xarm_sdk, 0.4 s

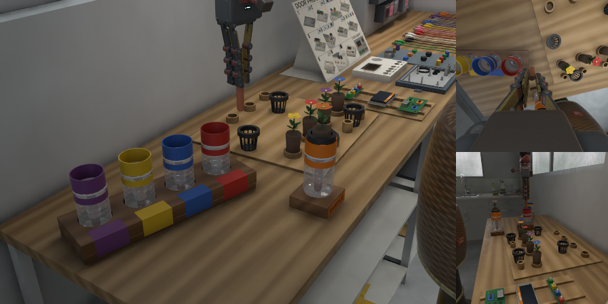R 524 302 252, 0 0 -100, 8 -100 0, 15. Base. Camera -304 927 614, 72 -51 -47, -59 -81 -3
arm.set_servo_cartesian([524.1, 301.6, 252.0, 179.9, 0.3, 4.4])
arm.set_gripper_position(99)
base.move(0.0, 0.0, 0.0)

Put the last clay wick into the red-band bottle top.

arm.set_servo_cartesian([519.6, 376.1, 241.1, 180.2, -0.1, 2.2])
arm.set_gripper_position(75)
base.move(-0.1, 0.0, 0.0)
